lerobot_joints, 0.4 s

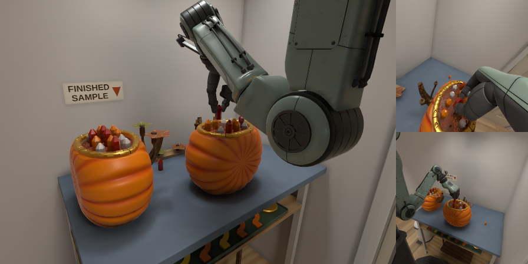R joints 14 -7 132 -40 -109 76, 394 -210 272, 20 -6 -98, -27 -96 1, 4, tips 19 40 148, 21 71 150, 8 54 76, -13 51 67. Torso joints 818. Base. Camera -13 336 414, 64 -70 -31, -74 -68 2
{"j1.pos": 14.5, "j2.pos": -6.6, "j3.pos": 132.1, "j4.pos": -40.1, "j5.pos": -108.8, "j6.pos": 76.1, "grip.pos": 3, "thumb_x.pos": 19.5, "thumb_y.pos": 40.0, "thumb_z.pos": 148.2, "index_x.pos": 21.2, "index_y.pos": 71.0, "index_z.pos": 150.5, "middle_x.pos": 8.4, "middle_y.pos": 54.4, "middle_z.pos": 76.0, "ring_x.pos": -13.4, "ring_y.pos": 51.3, "ring_z.pos": 67.4, "t1.pos": 818.3, "forward.pos": 0.0, "left.pos": 0.0, "turn_left.pos": 0.0}

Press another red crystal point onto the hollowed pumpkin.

{"j1.pos": 13.2, "j2.pos": -9.3, "j3.pos": 129.4, "j4.pos": -39.6, "j5.pos": -106.2, "j6.pos": 80.7, "grip.pos": 0, "thumb_x.pos": 22.7, "thumb_y.pos": 59.7, "thumb_z.pos": 141.4, "index_x.pos": 24.3, "index_y.pos": 50.8, "index_z.pos": 143.2, "middle_x.pos": 8.4, "middle_y.pos": 53.6, "middle_z.pos": 76.5, "ring_x.pos": -13.4, "ring_y.pos": 50.5, "ring_z.pos": 67.9, "t1.pos": 818.4, "forward.pos": -0.1, "left.pos": 0.0, "turn_left.pos": 0.0}
